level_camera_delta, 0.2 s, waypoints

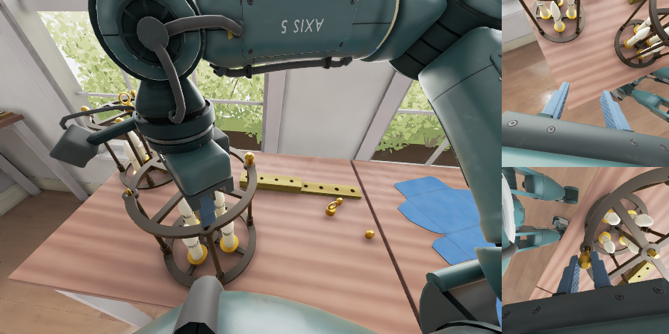R -69 221 160, 0 100 -2, -60 1 80, 20. L -510 162 240, 29 90 31, 73 0 -69, 51. Base. Camera 516, 0 66 75, 100 0 0

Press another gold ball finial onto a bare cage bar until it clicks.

R500500500500500500490 L500500500 B500500500
